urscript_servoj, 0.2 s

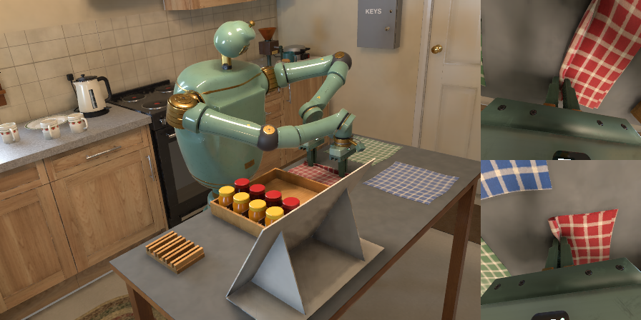R joints 77 -20 -72 48 96 -115 -75, 494 138 14, 0 1 -100, -7 -100 -1, 2. L joints 114 39 -127 133 98 -72 111, 345 164 14, 1 0 -100, -6 -100 0, 9. Torso joints 295. Base. Camera 1158 -1124 716, -63 67 -40, 75 65 -9
servoj([1.3492, -0.3434, -1.2561, 0.8431, 1.6791, -2.0024, -1.3047]) # right
rq_move(250) # right
servoj([1.9892, 0.6720, -2.2247, 2.3274, 1.7168, -1.2639, 1.9292]) # left
rq_move(234) # left
set_torso([0.295])
set_base([0.000, 0.000, 0.0000])

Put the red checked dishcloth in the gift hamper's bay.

servoj([1.3472, -0.3493, -1.2574, 0.8308, 1.6726, -1.9942, -1.3138]) # right
rq_move(248) # right
servoj([1.9836, 0.6723, -2.2276, 2.3236, 1.7117, -1.2631, 1.9274]) # left
rq_move(239) # left
